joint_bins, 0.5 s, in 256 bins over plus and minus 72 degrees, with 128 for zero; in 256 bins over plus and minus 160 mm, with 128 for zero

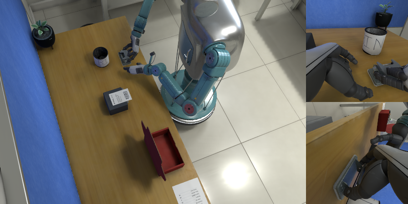R joints 39 51 -63 118 35 -30 -47, 476 -118 23, 73 6 -68, -11 99 -3, 42, tips 13 11 124, 12 91 124, 7 45 61. L joints 34 28 -60 117 2 -55 97, 463 -18 48, 12 -70 -71, -99 -15 -2, 48, tips 15 -4 124, 16 -90 125, 6 -44 74. Torso joints 240. Base. Camera 670 928 1600, -16 -40 -90, -97 25 6

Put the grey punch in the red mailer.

128 128 128 128 128 128 128 65 130 146 119 131 112 119 128 128 128 128 128 128 128 128 128 128 126 128 128 128 128 128 128 128 128 128 128 128 128 128
